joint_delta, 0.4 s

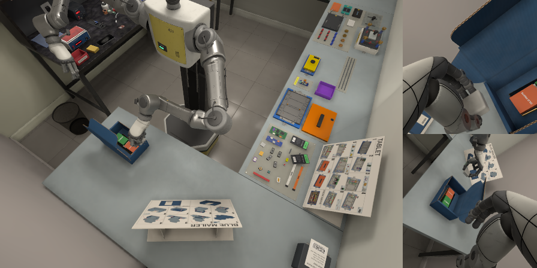R joints 57 99 -53 127 115 -44 -51, 538 -343 333, 33 -4 -94, 15 99 1, 59, tips 12 13 134, 26 88 135, 7 89 135, -11 43 71. L joints 59 53 -82 129 22 -83 97, 582 134 166, 8 0 -100, -100 -3 -8, 35, tips 14 -23 134, 26 -75 135, 7 -74 135, -11 -47 60. Torso joints 809. Base. Camera 785 678 1092, -40 -28 -87, -58 82 0

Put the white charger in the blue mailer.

R500501500501500500500501t500499500i500500500m500500500r500500500 L506369468389469491517485t500485497i500507499m500507498r500501500 B500500500
